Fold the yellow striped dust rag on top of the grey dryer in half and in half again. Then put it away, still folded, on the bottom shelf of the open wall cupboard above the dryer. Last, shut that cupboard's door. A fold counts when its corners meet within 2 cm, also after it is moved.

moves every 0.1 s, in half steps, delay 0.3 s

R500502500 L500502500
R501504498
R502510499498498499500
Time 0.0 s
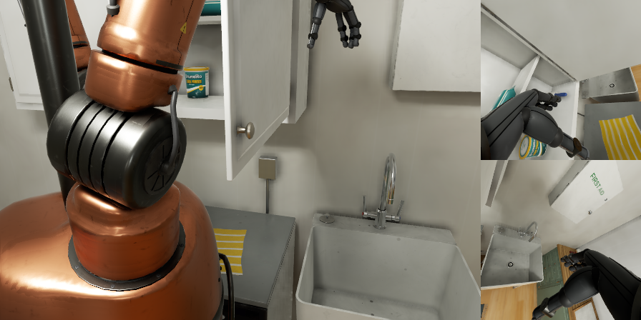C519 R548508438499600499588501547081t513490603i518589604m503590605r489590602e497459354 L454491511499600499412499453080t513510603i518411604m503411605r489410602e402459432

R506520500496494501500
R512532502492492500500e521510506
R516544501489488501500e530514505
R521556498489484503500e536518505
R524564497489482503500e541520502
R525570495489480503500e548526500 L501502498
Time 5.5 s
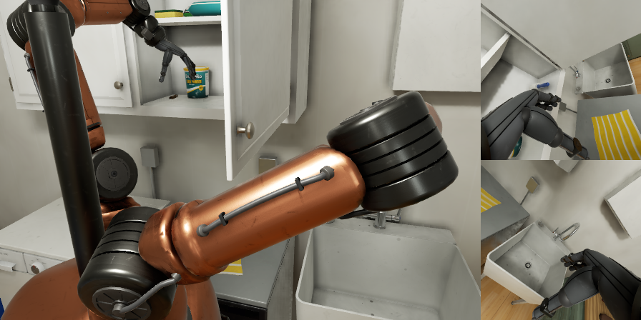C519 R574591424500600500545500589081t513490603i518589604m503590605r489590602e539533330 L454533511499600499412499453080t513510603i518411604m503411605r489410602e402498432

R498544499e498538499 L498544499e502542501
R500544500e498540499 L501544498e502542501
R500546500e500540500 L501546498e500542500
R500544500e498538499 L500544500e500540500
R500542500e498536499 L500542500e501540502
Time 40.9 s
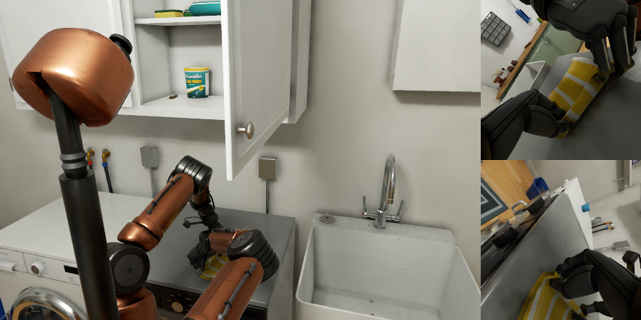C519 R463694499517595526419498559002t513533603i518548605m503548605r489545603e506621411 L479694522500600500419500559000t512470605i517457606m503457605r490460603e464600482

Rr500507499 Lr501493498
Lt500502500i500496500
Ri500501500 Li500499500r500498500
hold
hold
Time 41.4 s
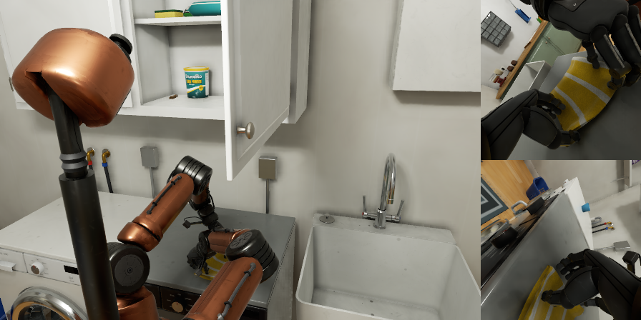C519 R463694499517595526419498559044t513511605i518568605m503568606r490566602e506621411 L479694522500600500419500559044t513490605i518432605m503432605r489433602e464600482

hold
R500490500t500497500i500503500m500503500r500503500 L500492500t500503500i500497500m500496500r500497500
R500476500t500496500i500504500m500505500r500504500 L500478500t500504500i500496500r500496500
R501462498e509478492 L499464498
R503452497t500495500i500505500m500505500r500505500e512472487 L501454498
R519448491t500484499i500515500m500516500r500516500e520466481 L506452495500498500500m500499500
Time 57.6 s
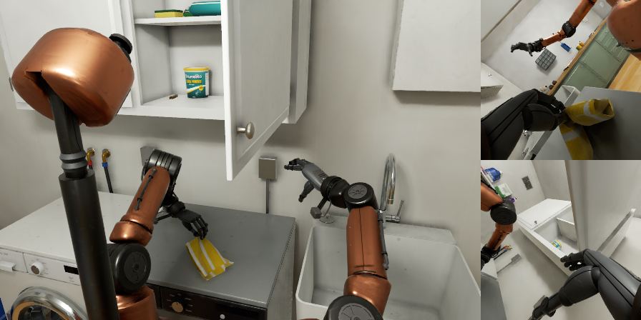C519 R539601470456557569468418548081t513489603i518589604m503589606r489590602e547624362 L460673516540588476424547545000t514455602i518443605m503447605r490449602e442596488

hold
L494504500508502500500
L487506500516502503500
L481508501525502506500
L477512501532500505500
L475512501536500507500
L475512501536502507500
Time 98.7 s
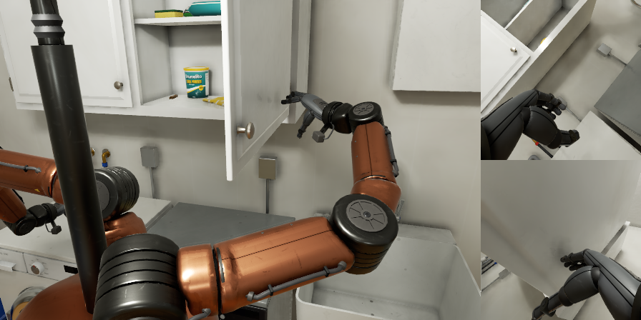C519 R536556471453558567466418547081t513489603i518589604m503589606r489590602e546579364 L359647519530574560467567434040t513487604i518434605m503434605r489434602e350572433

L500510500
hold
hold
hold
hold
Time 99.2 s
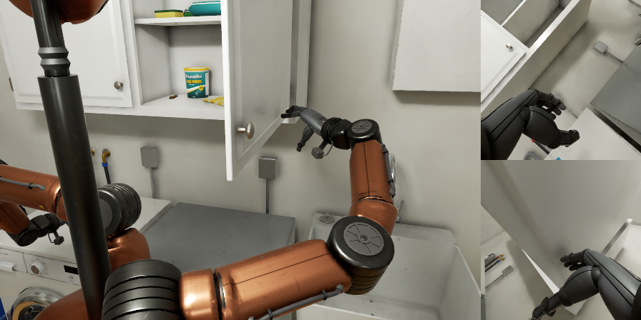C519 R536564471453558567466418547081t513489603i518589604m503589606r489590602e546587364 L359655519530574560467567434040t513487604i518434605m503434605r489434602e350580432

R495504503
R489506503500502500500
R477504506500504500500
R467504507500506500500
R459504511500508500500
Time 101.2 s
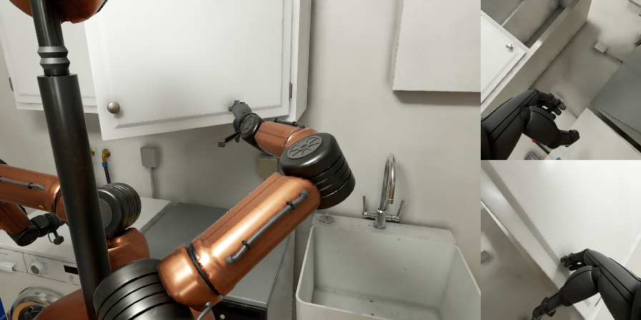C519 R495564500481558579487418556081t513489603i518589604m503589606r489590602e532556375 L359655519530574560467567434040t513487604i518434605m503434605r489434602e350580432

R481500563502516501500
R486500559500514500500
R493502552500514500500m501501499
R494502546500512500500
R499502539500510500500
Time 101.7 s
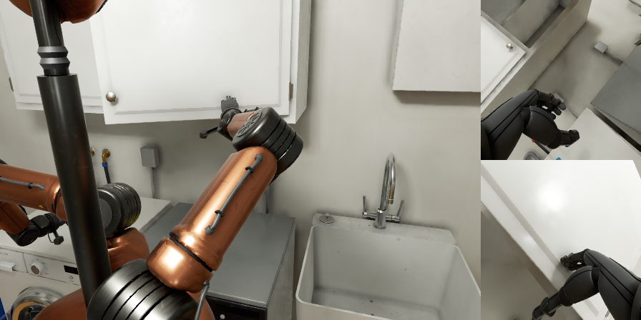C519 R489564518493557582495418557081t513489603i518589604m503589606r489590602e513548391 L359655519530574560467567434040t513487604i518434605m503434605r489434602e350580432

R500500534500510500500
R500502527500508500500
R501502523500506500500
R502502521500506500500m499500500
R502502520500506500500
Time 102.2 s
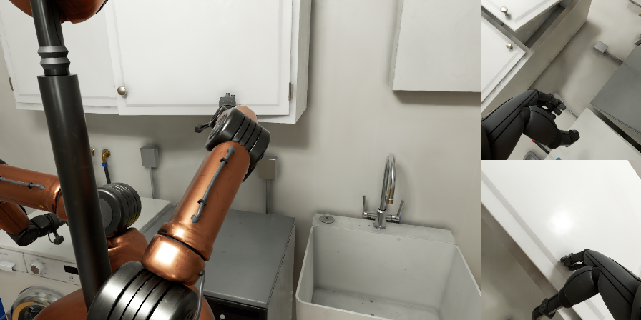C519 R488564530502557582501418557081t513489603i518589604m504590605r489590602e500550402 L359655519530574560467567434040t513487604i518434605m503434605r489434602e350580432

R503502518500506500500
R504502516
R502502513500504500500
R503502511
R501502511501502498500
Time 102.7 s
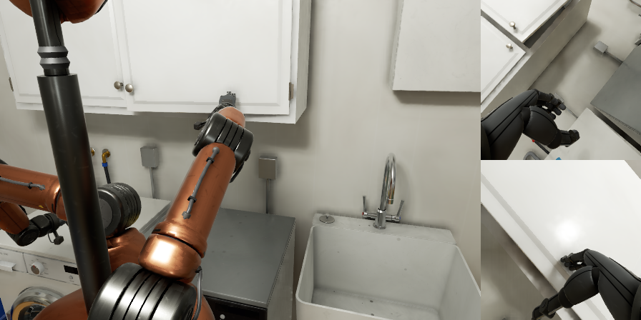C519 R489564536506558582504418557081t513490603i518589604m503589605r489590602e493553407 L359655519530574560467567434040t513487604i518434605m503434605r489434602e350580432

R503504511500504500500
R502502509
R500502506
R501502502
hold
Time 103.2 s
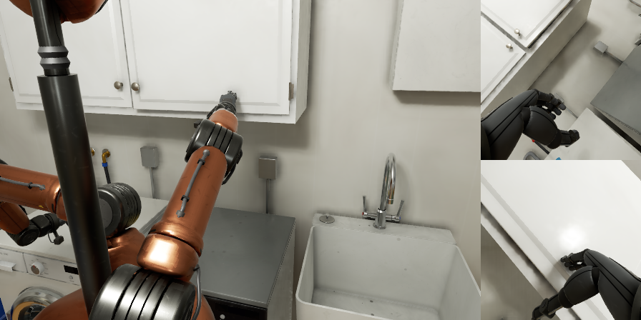C519 R489564539508558581506418557081t513490603i518589604m503589605r489590602e488557410 L359655519530574560467567434040t513487604i518434605m503434605r489434602e350580432

hold
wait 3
R503502497
hold
hold
hold
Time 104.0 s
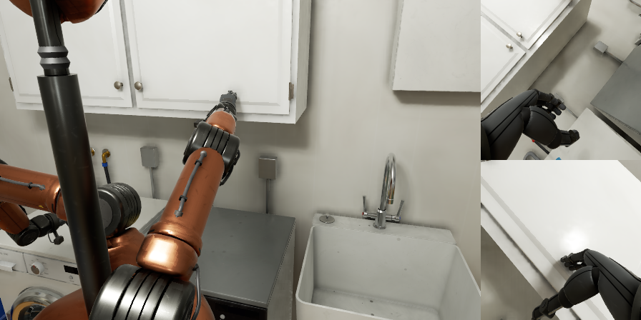C519 R490564540508558581506418557081t513490603i518589604m503589605r489590602e486558411 L359655519530574560467567434040t513487604i518434605m503434605r489434602e350580432

R498512479
R496522453
R495530427
R489536411
R486540402500500500500
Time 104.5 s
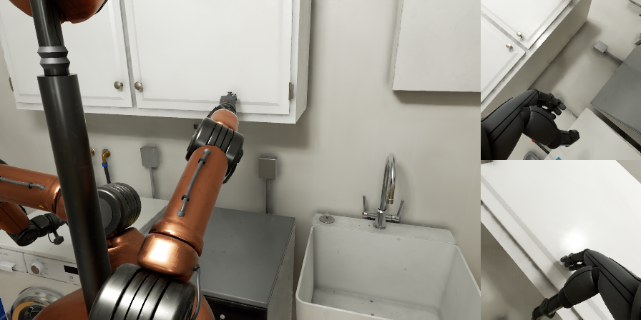C519 R489566537509558581506418557081t513490603i518589604m503589605r489590602e489556410 L359655519530574560467567434040t513487604i518434605m503434605r489434602e350580432

R486542402e538454438
R489538419
R493528441
R497516470
R499508489
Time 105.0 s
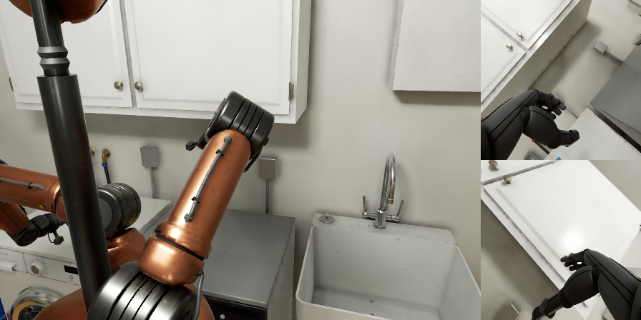C519 R486574513509557582506418556081t513490603i518589604m503589605r489590602e501542394 L359655519530574560467567434040t513487604i518434605m503434605r489434602e350580432

hold
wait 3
R499504502
hold
hold
hold
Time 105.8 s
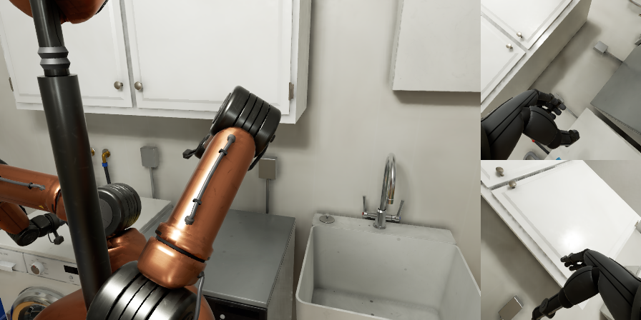C519 R485577507509557582506418557081t513490603i518589604m503589605r489590602e503539389 L359655519530574560467567434040t513487604i518434605m503434605r489434602e350580432

hold
hold
hold
hold
hold
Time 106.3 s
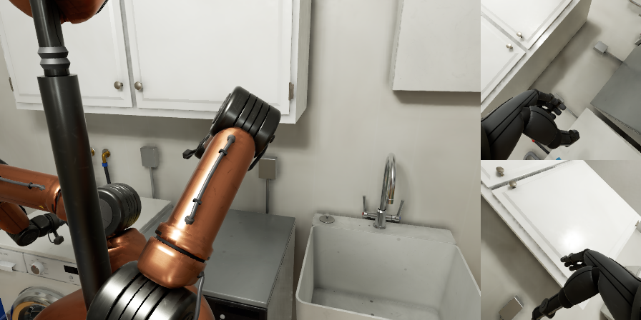C519 R485577507509557582506418557081t513490603i518589604m503589605r489590602e503539390 L359655519530574560467567434040t513487604i518434605m503434605r489434602e350580432

hold
hold
R500502500
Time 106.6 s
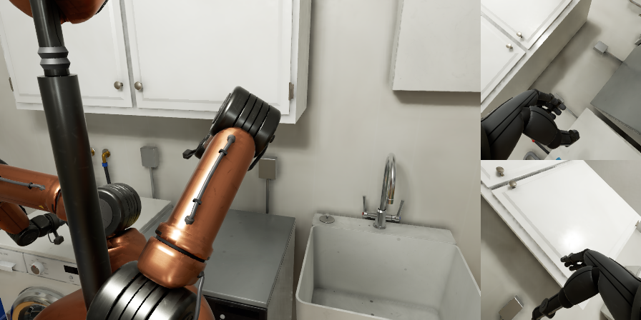C519 R485577507509557582506418557081t513490603i518589604m503589605r489590602e503539390 L359655519530574560467567434040t513487604i518434605m503434605r489434602e350580432

done
